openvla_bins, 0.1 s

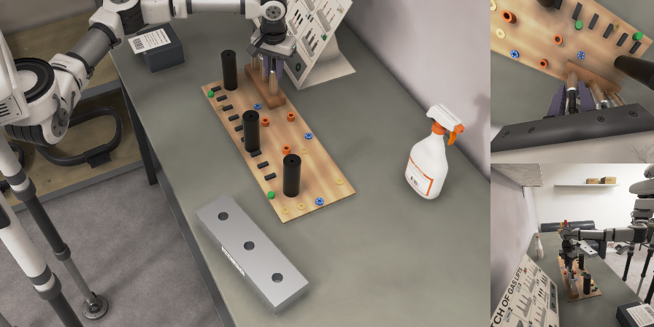R 77 -248 1588, 4 62 78, -89 -33 31, 23. Base. Camera 1209, -4 -63 -78

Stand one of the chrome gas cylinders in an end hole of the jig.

127 122 121 128 128 128 0 128 128 128
